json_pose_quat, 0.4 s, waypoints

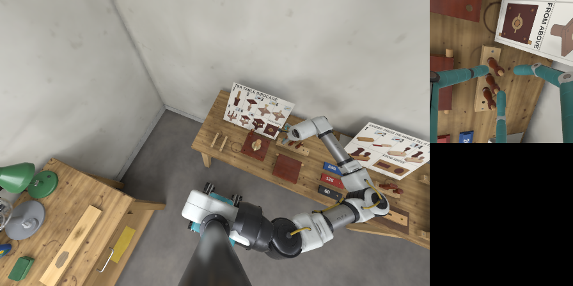R 601 -245 993, 35 -3 -94, 88 -34 34, 43, tips 0 -28 200, 24 14 200, -24 14 200. Base. Camera 29 12 1983, 33 14 -93, 38 -93 -1
{"arm": {"position": [0.601, -0.245, 0.993], "rotation": [0.113, 0.808, 0.561, 0.138], "gripper": 0.043, "thumb": [0.000, -0.028, 0.200], "index": [0.024, 0.014, 0.200], "middle": [-0.024, 0.014, 0.200]}, "base": [0.000, 0.000, 0.000]}

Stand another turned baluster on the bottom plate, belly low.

{"arm": {"position": [0.624, -0.355, 0.954], "rotation": [0.130, 0.860, 0.475, 0.136]}}
